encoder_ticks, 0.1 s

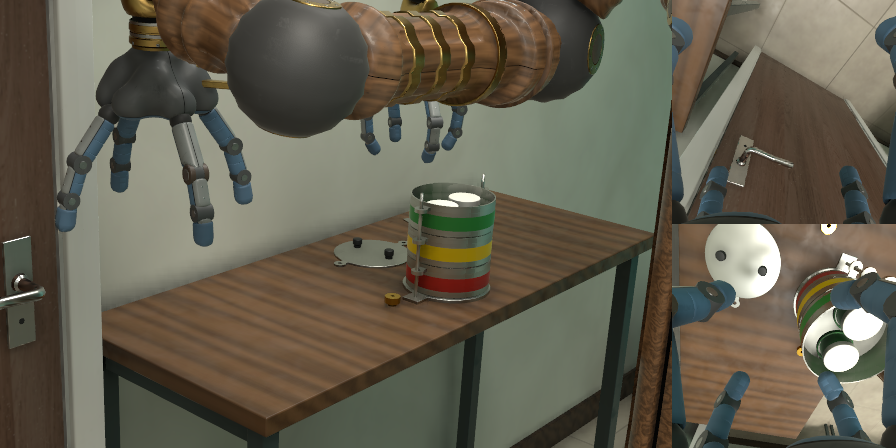R joints 56 97 -95 120 93 -82 -86, 583 -237 235, 0 0 -100, -86 51 0, 118, tips 0 -70 179, 68 0 179, 0 68 179, -68 0 179. L joints 100 93 -79 132 100 -96 16, 415 501 322, 0 0 -100, -96 29 0, 195, tips 0 110 179, 110 0 179, 0 -110 179, -110 0 179. Torso joints 407. Camera -505 1327 711, 59 -74 -32, -77 -63 4
2686,3152,963,3418,3111,1116,1072,118,0,-70,179,68,0,179,0,68,179,-68,0,179,3184,3110,1147,3548,3180,958,2230,195,0,110,179,110,0,179,0,-110,179,-110,0,179,407

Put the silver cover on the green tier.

2658,3119,927,3335,3070,1133,901,115,0,-69,179,67,0,179,0,66,179,-66,0,179,3185,3110,1147,3550,3181,958,2230,195,0,110,179,110,0,179,0,-110,179,-110,0,179,406
